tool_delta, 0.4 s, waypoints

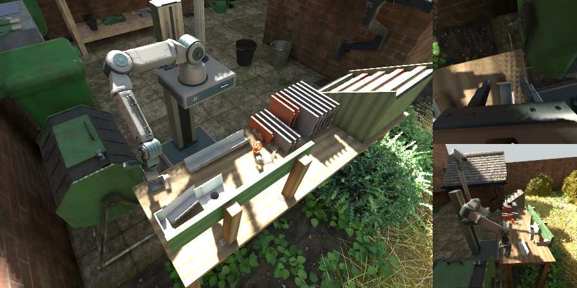R -304 915 557, -23 97 -11, -46 0 89, 60. Base. Camera 965, 1 75 66, 100 -1 0

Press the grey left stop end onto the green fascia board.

R498500513500500500500 B500500500
